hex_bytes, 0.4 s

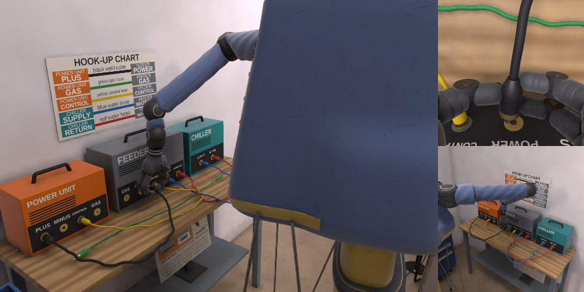R -286 647 1346, -13 99 9, -65 -1 -76, 16, tips 0 -20 158, 15 17 160, -15 20 160. Base. Camera 719, 0 31 95, 100 1 0

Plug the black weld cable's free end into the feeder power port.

76F8129367F58586FDFDD800800800800800800800800800800800800
